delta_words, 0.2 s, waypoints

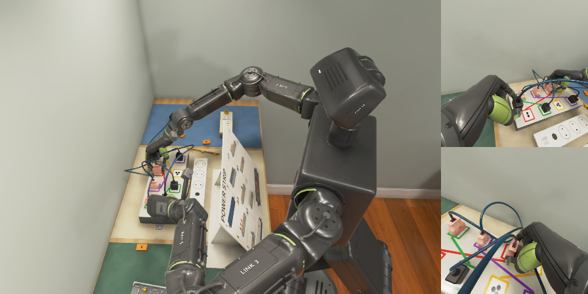R -239 898 807, 0 94 -35, -100 1 3, 15, tips 17 26 124, 16 68 125, 7 45 63, -10 43 56, -22 42 51. L -168 798 585, 2 74 67, 100 0 -4, 10, tips 15 -30 124, 15 -65 125, 7 -45 63, -10 -43 56, -22 -42 51. Base. Camera 1768, 0 70 72, 100 -1 0

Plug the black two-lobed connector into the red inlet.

R right 5 down 21 away 1 tipaway 1 tipright 1 close 15t501539483i506462482m500500500r500500500l501500500 L left 2 down 1 away 1 tipaway 0 close 10t506462482i508539479r500500500l501501500 B500500500
